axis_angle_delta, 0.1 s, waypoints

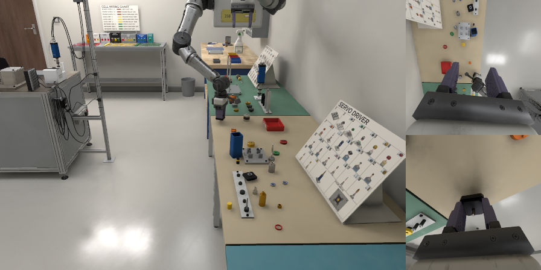R 499 -130 51, 1 0 -100, 92 -39 1, 35. L 712 -75 538, 36 -3 -93, -13 -99 -2, 55. Base. Camera 2003 -283 633, -90 3 -42, 3 100 0

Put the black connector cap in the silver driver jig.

right position: -2.7 -1.2 4.2; rotation: 0.00 0.02 -1.00 20.3; gripper: 2.4
left position: 0.0 0.0 0.1; rotation: 0.03 0.82 0.57 0.6
